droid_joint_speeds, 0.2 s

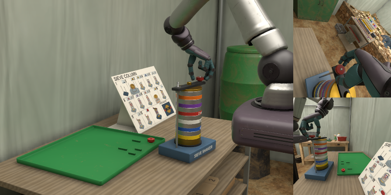R joints 13 34 -19 89 -23 77 125, 412 -292 303, 0 0 -100, -83 -56 0, 39, tips 13 20 124, 25 73 126, 6 74 126, -10 42 58, -21 40 52. Torso joints 785. Base. Camera -113 1058 551, 48 -85 -23, -87 -50 0

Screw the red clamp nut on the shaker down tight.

[0.00, 0.00, 0.00, 0.00, 0.00, 0.00, 0.00, 0.56, 0.001, 0.005, 0.000, -0.005, -0.007, 0.002, 0.000, -0.006, 0.000, 0.000, -0.004, 0.020, -0.004, 0.000, 0.015, 0.000, 0.000, 0.000, 0.00]
